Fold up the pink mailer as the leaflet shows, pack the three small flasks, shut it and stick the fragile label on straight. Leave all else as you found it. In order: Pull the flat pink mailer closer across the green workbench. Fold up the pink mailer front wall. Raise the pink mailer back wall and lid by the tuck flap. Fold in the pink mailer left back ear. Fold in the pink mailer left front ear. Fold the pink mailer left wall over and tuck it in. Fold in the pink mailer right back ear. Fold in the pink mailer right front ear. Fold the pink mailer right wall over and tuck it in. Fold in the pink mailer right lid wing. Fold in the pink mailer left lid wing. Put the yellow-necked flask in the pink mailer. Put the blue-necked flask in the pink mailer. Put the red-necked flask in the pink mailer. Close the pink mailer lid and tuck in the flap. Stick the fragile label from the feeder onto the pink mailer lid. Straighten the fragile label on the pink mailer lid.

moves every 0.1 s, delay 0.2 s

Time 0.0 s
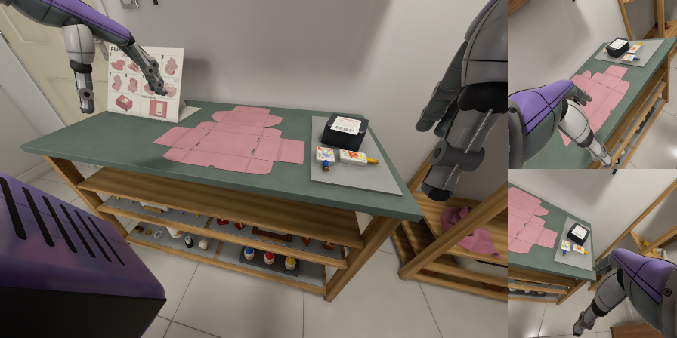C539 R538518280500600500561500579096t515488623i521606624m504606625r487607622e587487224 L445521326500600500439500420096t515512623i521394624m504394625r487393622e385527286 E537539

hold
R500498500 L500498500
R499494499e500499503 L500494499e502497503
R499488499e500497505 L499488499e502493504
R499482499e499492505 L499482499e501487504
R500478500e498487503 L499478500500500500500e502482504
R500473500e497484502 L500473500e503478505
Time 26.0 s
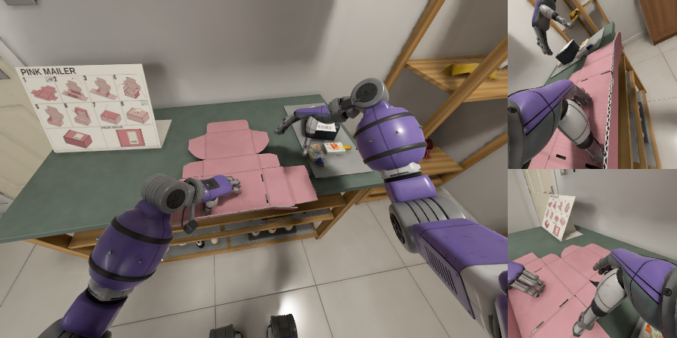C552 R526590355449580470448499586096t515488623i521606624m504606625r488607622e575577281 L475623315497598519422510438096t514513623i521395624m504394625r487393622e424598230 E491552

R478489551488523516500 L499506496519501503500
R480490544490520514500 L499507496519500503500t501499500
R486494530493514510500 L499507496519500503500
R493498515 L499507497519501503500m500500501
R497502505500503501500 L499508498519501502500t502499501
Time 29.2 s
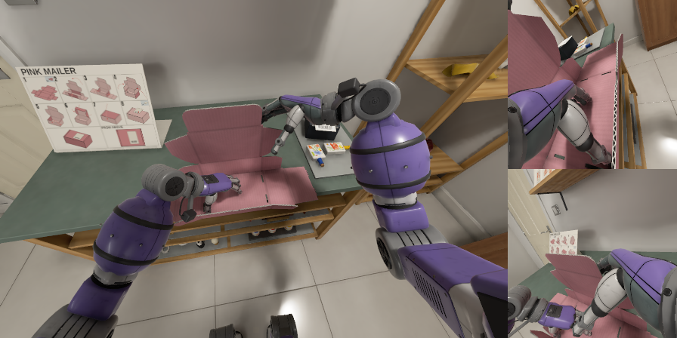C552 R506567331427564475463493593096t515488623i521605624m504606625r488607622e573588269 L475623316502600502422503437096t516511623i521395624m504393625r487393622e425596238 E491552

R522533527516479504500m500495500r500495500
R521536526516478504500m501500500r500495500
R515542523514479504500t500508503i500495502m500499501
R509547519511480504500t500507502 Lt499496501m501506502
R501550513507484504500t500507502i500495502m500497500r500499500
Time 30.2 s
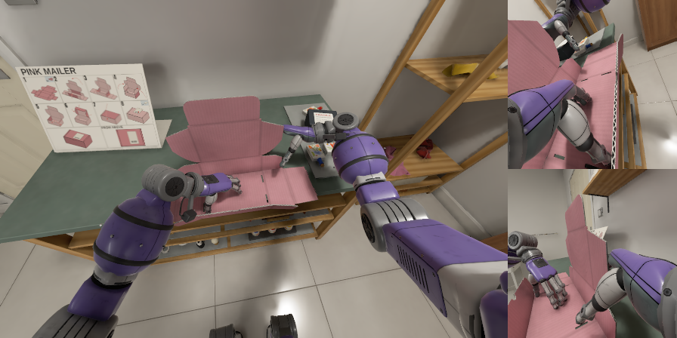C552 R513605345435566461427461556082t515502627i521600626m504600626r488598622e564583280 L475623316502600502422503437096t516511623i521395624m504393625r487393622e425596237 E491552

R492523489500503499500t500506500i500494501m500497500r500498500
R493518487t500488498i501500499m500501500r500502500 Lt498496501m501507502
R496516492i501501499
R499514500
R501514505
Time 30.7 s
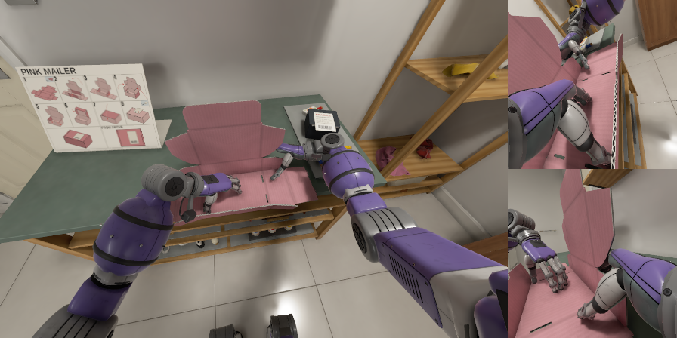C552 R509617341434566463428461558082t515502626i520601625m504598626r488598622e562587275 L475623316502600502422503437096t516511622i521395624m504393625r487393622e425596237 E491552

R501516504t496495499i501496501
R500515501t491494498i501495501
Rt488493498i501494501 Lt498496501
Rt486491497
Rt484491497i501494501
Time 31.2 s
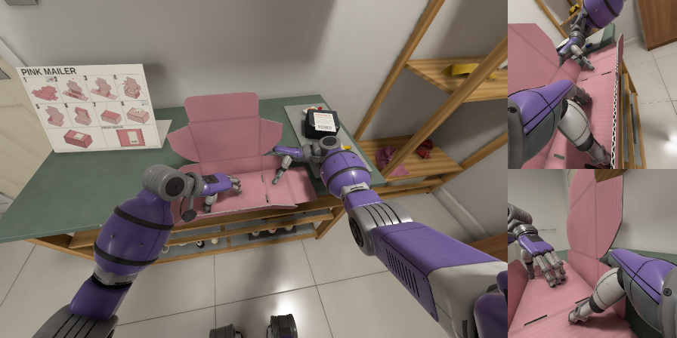C552 R510620344435566462428462558086t528499626i521602624m504599626r488600622e561584280 L475624316502600502422503437096t516511623i521395624m504393625r487393622e425596238 E491552

Rt482490497i501494502
Rt480490497
Rt478489497
Rt476489497i501494502
Rt474489496 Lt498497500
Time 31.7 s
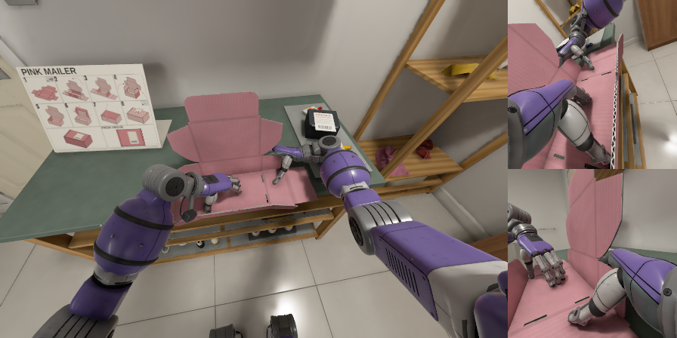C552 R510620344435566462428463559087t527497624i521600625m504599626r488600622e561584279 L475624316502600502422503437096t515511623i521395624m504393625r487393622e425596238 E491552

Rt472489495i501494501
Rt471489494i501497501 Lm501508502
Rt484498499i500498500m500499500r500495500 Lt498496501
Rt489505501i500496501m500498500
Rt489505501i500496501 L498507501
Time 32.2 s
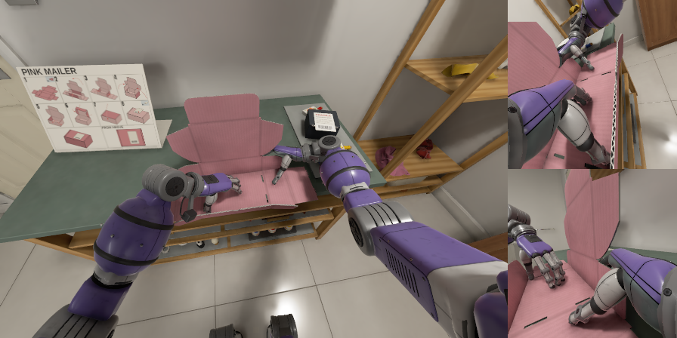C552 R509620344435566462428463559087t526497625i521599626m504599626r488600622e561585279 L475624316502600502422502437096t515510623i521395624m504393625r487393622e425596238 E491552

Rm500498500r500498500 L496493506
Rt487501500i500496501m500499500 L490479512499502500500m502508502
Rt487500500 L472473517503505495500t500502500m500502501
Rt486499500m500501500 L452479516506507492500t501505500m499495499
Rt486497500i501498501 L439489506506502492500m499494498
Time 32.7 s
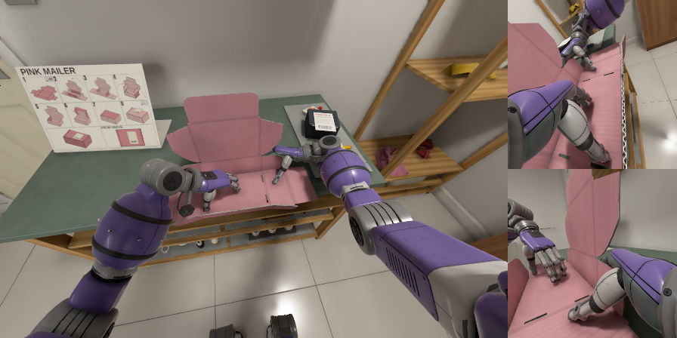C552 R510621343436566461428464558083t529501626i520600626m504596625r488594622e561584279 L472618319502600502421503438094t514507624i521395624m505401627r487393622e422594241 E491552

Ri501498500 L436497494505495494500m499495498e473495470
Rt486496499 L436501487504490495500
Rt486500500i501496501m500499500 L435502487503489496500m500499500
Rt486501500 L436502493503488496500
Rt486500500i501496501 L440502505503487497500
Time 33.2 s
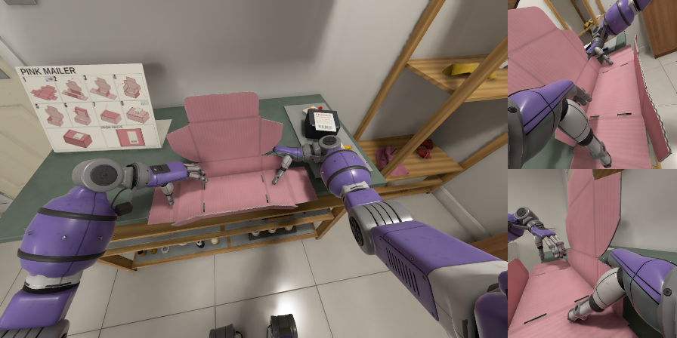C552 R510621343436566461427464558083t529500626i520600625m504597625r488594622e561584279 L442614319514598512425518436096t515512623i521395624m504394625r487393622e408590228 E491552

Rt486498500i501497500m500501500 L455503528503486497500
Rt486497500i501498500 L476503545503486498500
L509505538505487497500
Rt486496499i501499501 L531506521507489496500e529518501
L532510505509494495500
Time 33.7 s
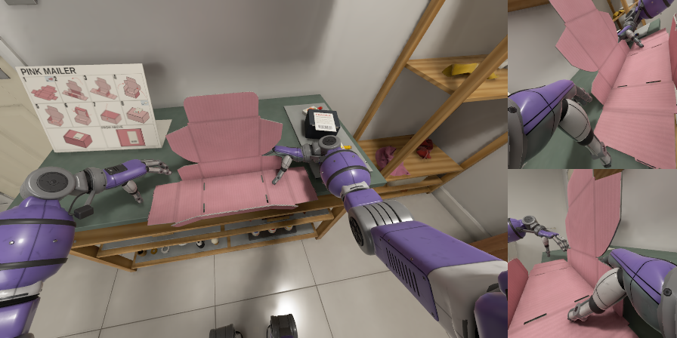C552 R510621343436566461427464558084t530500626i520600625m504597626r488594622e561584279 L420615330516596521443526422096t515512623i521395624m504394625r487393622e407589232 E491552

Rt485498500i500497501 L520511499510501494500
Rt486498500 L510508496507510496500
Rt486497500 L507504495503518498500t500501500
Rt486498500 L508505495500522500500
Rt486499500i501497501m500499500 L508505495498523501500t501501500
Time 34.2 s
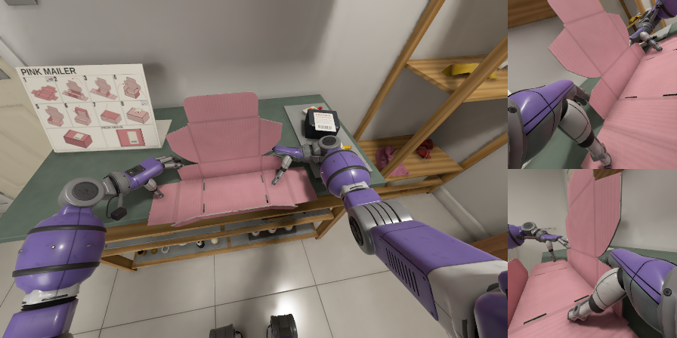C552 R510621344436566461427463558083t529500626i520600626m504597625r488594622e561584280 L431618332524591533445541427096t514512623i521395624m504394625r487393622e413593230 E491552

L508506494498523502500
Rt486501500i501496501 L507506493498523503500
L507507493497523505500
L507508493496523506500i502500500
Rt486499500 L507508493496522507500t498502499
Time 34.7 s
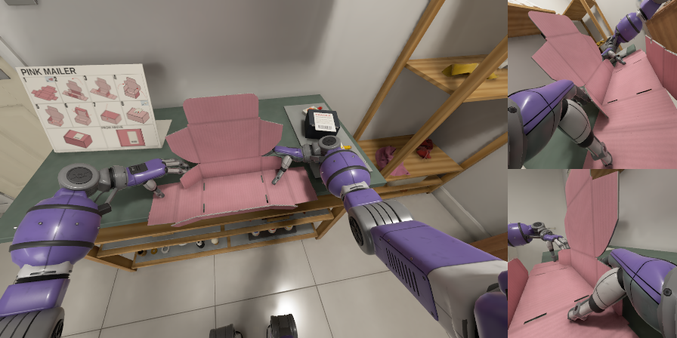C552 R510621343436566461427463558082t529501626i521599626m504597625r488594622e561584279 L435618329531593519420536452096t516511623i520395624m504394625r487393622e409587240 E491552

Rt486498500i500498500 L508505492497520507500t497503499i502500500
Rt486497500i500499500m500501500 L512496491498513505500i502500500
Rt486496499 L518486493499507502500t497503499i501501500
Rt485496499 L527485499499502501500t499500500i500500501
L532492507t501499500i499498500
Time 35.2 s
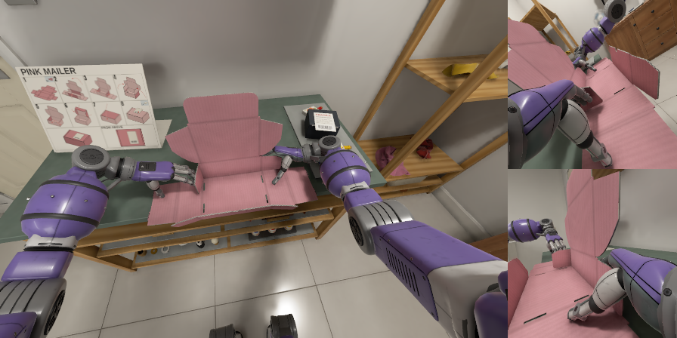C552 R510621343436566461427464558083t530500626i520599626m504597626r488594622e561584279 L439618324524597506406525476096t515514622i522396624m504395626r487393622e408583247 E491552

Ri501499500 L530498515t501498501
L523500519r500497499
Rt486496500 L513501514
Lr499497499
hold
